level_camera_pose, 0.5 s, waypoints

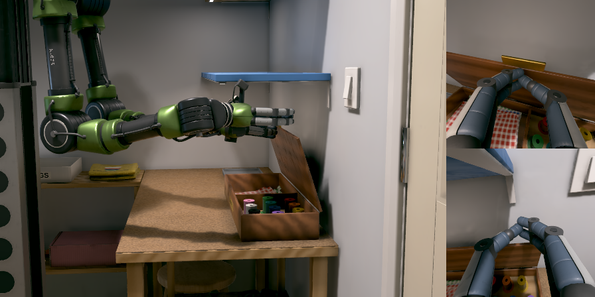R 154 112 1350, 100 4 8, 8 0 -100, 0, tips 0 -5 144, 12 3 147, -12 4 146. L 134 174 1567, 94 16 31, 31 2 -95, 0, tips 0 5 144, 12 -3 146, -12 -3 146. Base. Camera 410, 0 14 99, 100 1 0
R539528587600504508508500400000t500500500i500500500m500500500 L534544642594516531531502405000t500500500i500500500m500500500 B500500500

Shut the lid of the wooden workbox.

R529528586599508508508500400000t500501500i500498499m500499500 L521549641593522529529506404000t500500499
